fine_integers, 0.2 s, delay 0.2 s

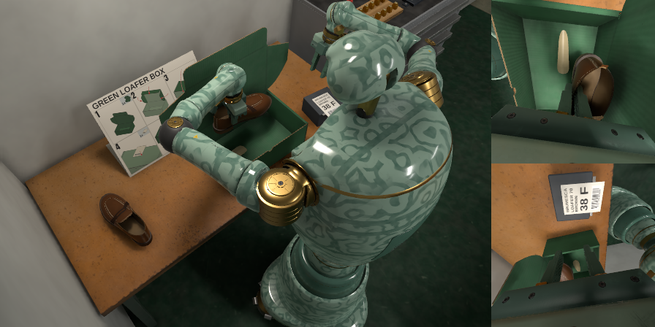R 442 -296 241, 0 30 -95, -100 -1 0, 39. L 500 47 178, 6 -4 -100, 99 -14 7, 7. Base. Camera -212 551 1189, 44 -35 -83, -63 -78 -1
44172,-29589,24100,-20728,20464,3154,3912,50031,4665,17837,23180,20170,369,722,0,0,0

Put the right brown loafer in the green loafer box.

44158,-29569,24113,-20726,20464,3147,3912,49758,4904,13917,23115,20117,345,0,-5,2,1
